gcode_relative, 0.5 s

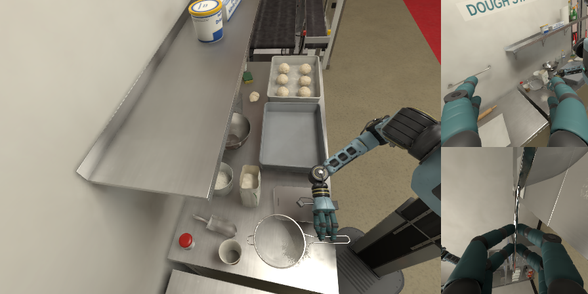R 333 -182 194, 58 78 -23, -8 -23 -97, 0, tips 19 -5 129, 19 10 131, -19 9 130, -19 -6 130. L 357 356 674, 37 -92 -12, -88 -30 -36, 112, tips 19 66 131, 19 -66 131, -19 -66 131, -19 66 131. Camera 668 -130 1050, -23 -57 -79, -83 54 -14

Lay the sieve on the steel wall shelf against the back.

T1 G91 G1 X-1.4 Y-23.2 Z115.8 A1.6 B-0.9 C9.3 S0.0
T1 M100 (index) 0.0 -0.5 -1.1
T2 G91 G1 X0.0 Y-0.4 Z0.1
